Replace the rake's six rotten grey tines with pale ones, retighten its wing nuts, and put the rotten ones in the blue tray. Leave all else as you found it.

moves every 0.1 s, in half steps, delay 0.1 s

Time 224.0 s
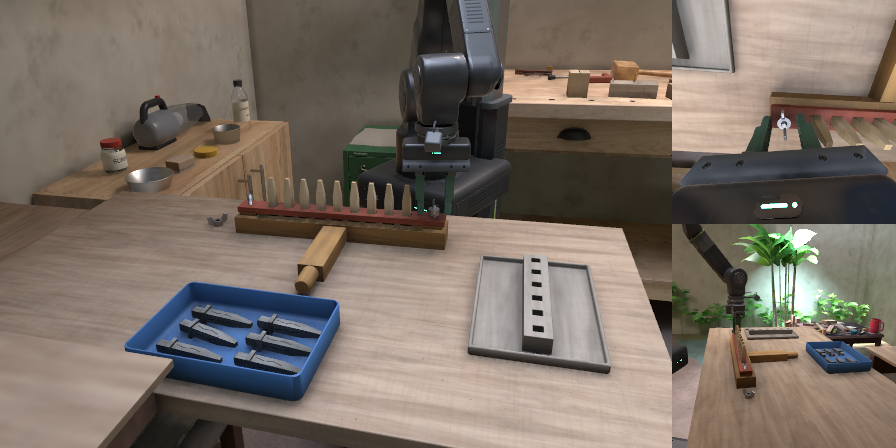C524 R539599484500600500401500511036e551464536

hold
R500498500500500500464
hold
hold
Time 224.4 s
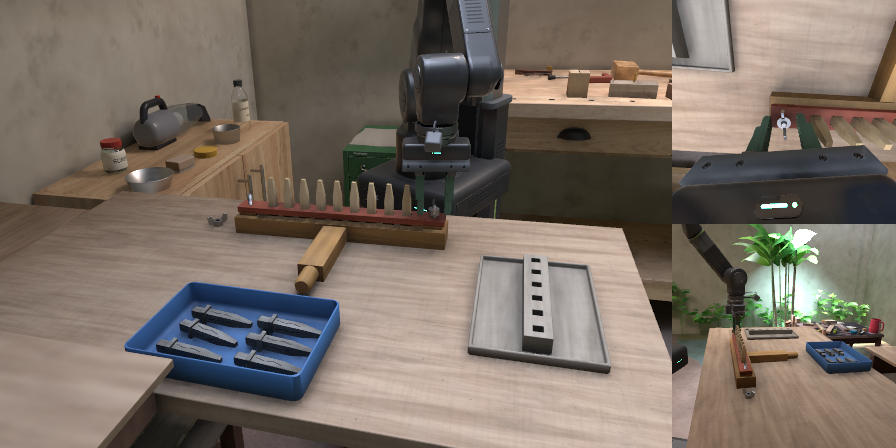C524 R539599484500600500401500512032e551464535

hold
R499500502
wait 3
R499500502500534500500
R499500502500572500500
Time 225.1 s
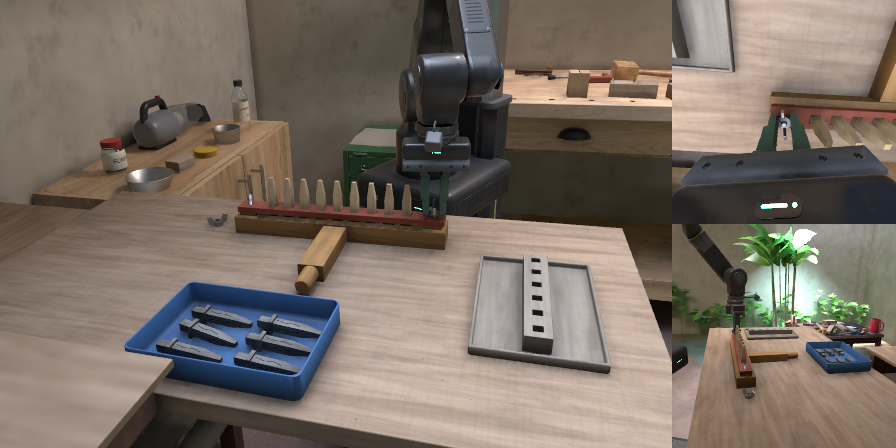C524 R539599484500600500401500514018e551464535

R499500502500596500500
R499500502500610500500
R499500502500616500500
R499500502500618500500
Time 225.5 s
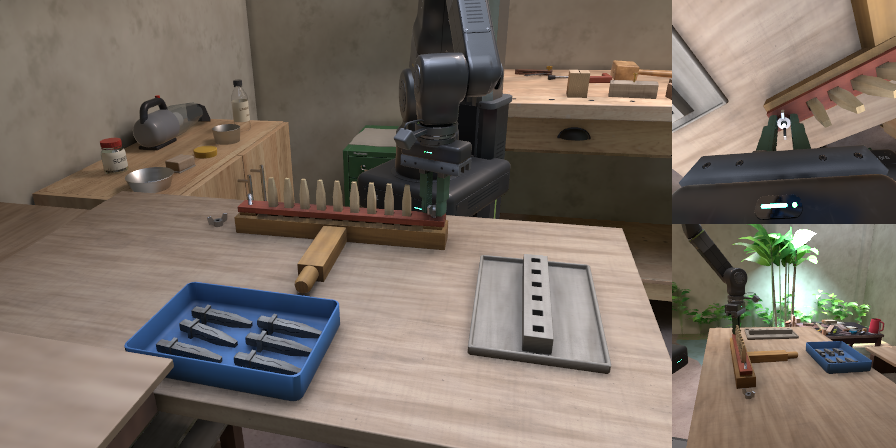C524 R539599484500600500437500578018e551464535

R499500502500618500500
R499500502500618500500
R499500502500618500500
R499500502500618500500
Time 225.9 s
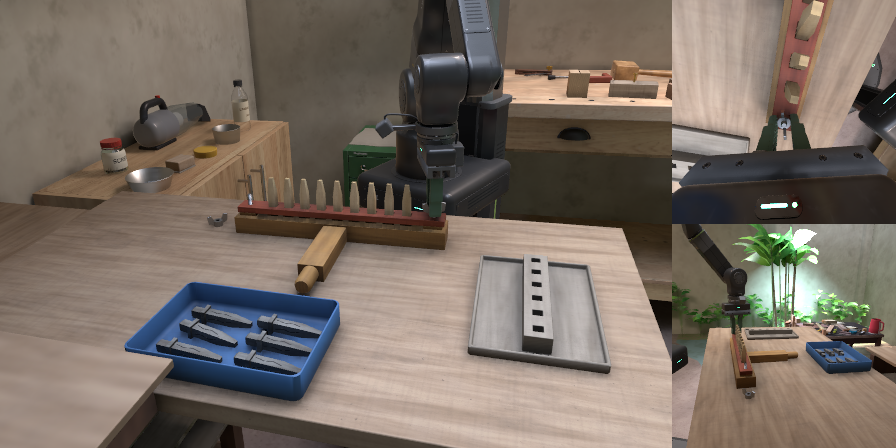C524 R539599485500600500519500598018e551464535

R499500502500618500500
R499500502500618500500
R499500502500618500500
R499500502500618500500
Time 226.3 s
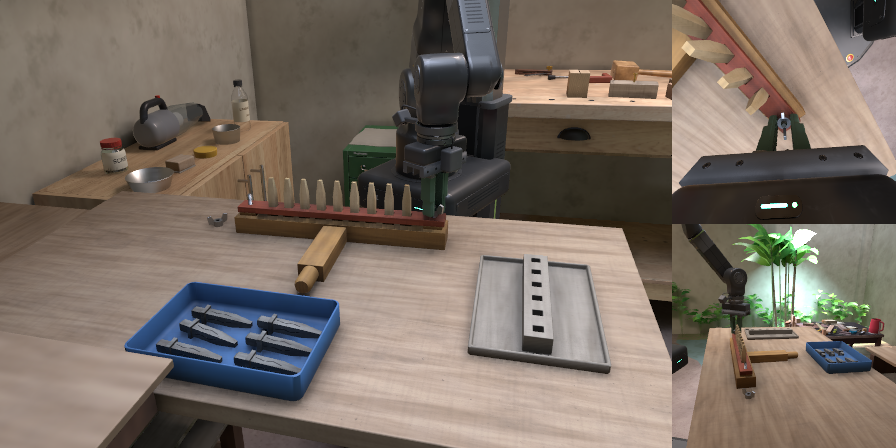C524 R539599485500600500588500548018e551464535

R499500502500618500500
R499500502500618500500
R499500502500618500500
R499500502500618500500
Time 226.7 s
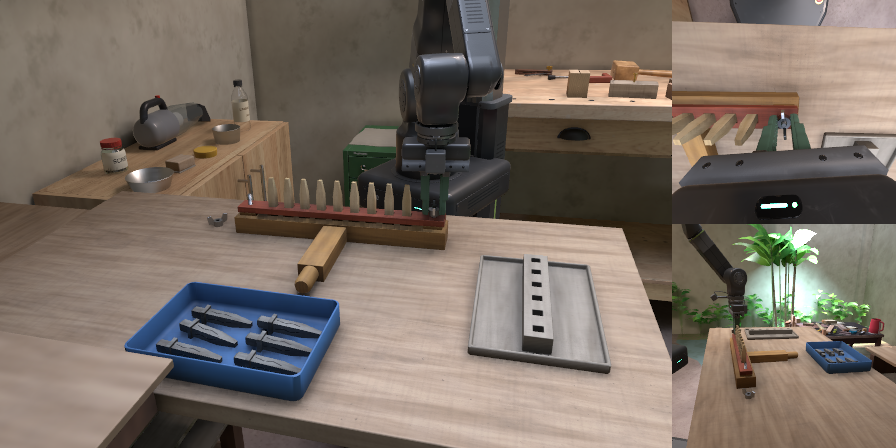C524 R539599485500600500593500463018e551464535

R499500502500618500500
R499500502500618500500
R499500502500616500500
R499500502500616500500
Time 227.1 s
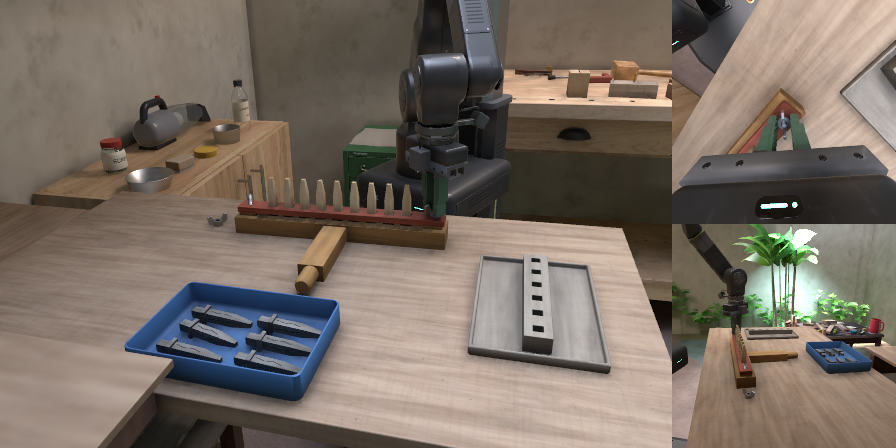C524 R539599485500600500531500405018e551464535

R499500502500618500500
R499500502500618500500
R499500502500618500500
R499500502500616500500
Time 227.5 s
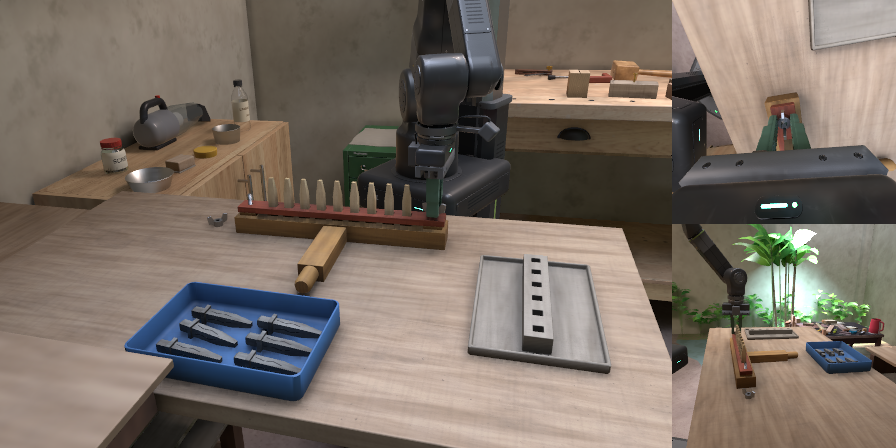C524 R539599484500600500447500415018e551464535

R499500502500604500500
R499500502500584500500
R499500502500550500500
hold
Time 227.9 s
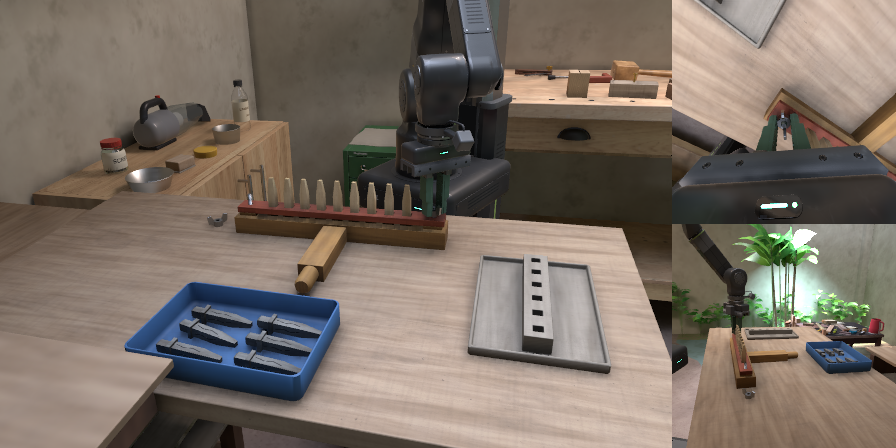C524 R539599484500600500405500469018e551464535

hold
hold
R499500502500500500518
hold
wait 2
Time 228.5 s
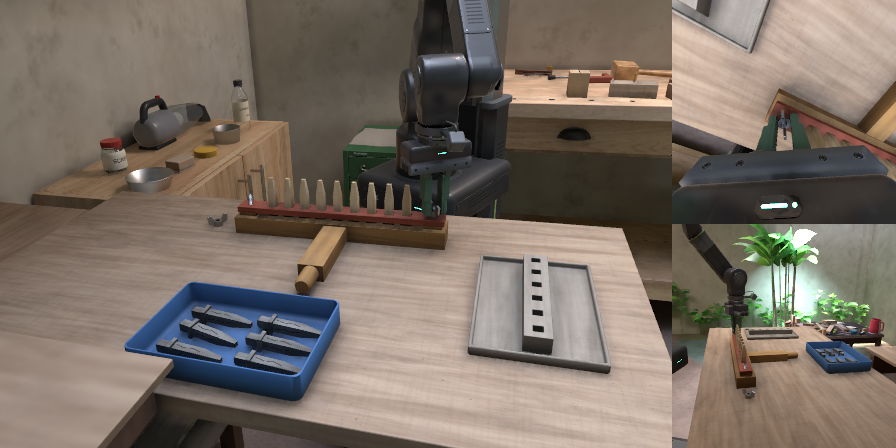C524 R539599484500600500404500472019e551464535

hold
hold
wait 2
R499480502500482500500
R499464502500460500500
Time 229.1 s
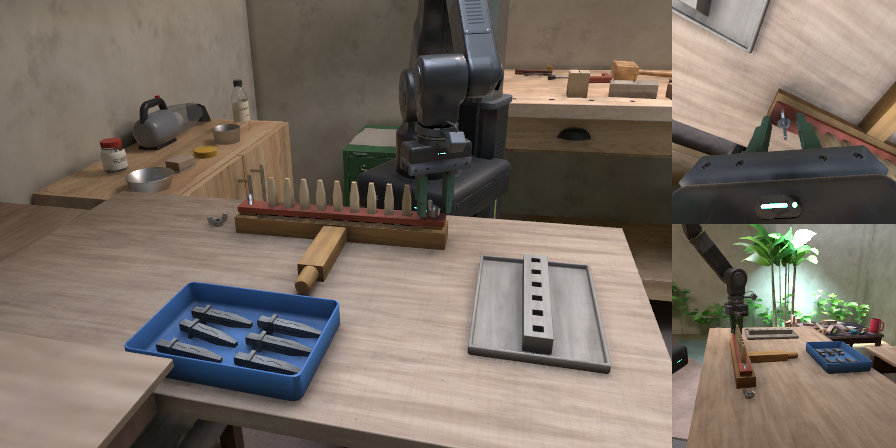C524 R539599485500600500404500471036e551464537

R499464502500428500500
R499476502500402500500
R500488500500388500500
R500496500500386500500
